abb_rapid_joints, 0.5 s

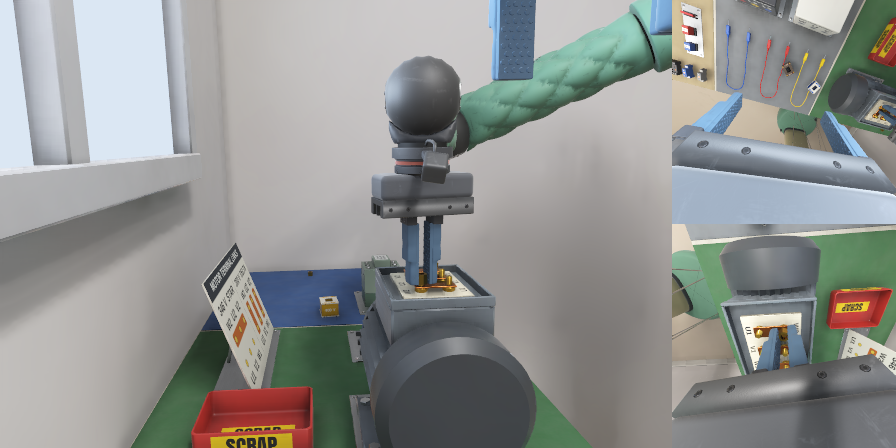R joints 63 29 -76 107 66 -96 -23, 700 -9 230, 1 -1 -100, 99 11 0, 12. L joints 81 60 -75 110 88 -97 49, 734 350 432, 0 0 -100, 0 -100 0, 110. Torso joints 871. Base. Camera 861 558 389, -10 -98 -16, -99 11 -3
T_ROB_R: MoveAbsJ [62.7,29.4,-76.1,106.6,66.4,-96.2,-23.2], vmax, fine, tool0;
T_ROB_R: g_MoveTo 12.1;
T_ROB_L: MoveAbsJ [80.9,60.4,-75.5,109.9,87.7,-97.4,48.8], vmax, fine, tool0;
T_ROB_L: g_MoveTo 110.0;
Set_torso [870.7];
Set_base [0.0,0.0,0.0];

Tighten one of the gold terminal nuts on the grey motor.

T_ROB_R: MoveAbsJ [55.6,27.3,-67.2,106.6,61.2,-102.4,40.2], vmax, fine, tool0;
T_ROB_R: g_MoveTo 0.1;
T_ROB_L: MoveAbsJ [80.9,60.4,-75.5,109.9,87.6,-97.4,48.8], vmax, fine, tool0;
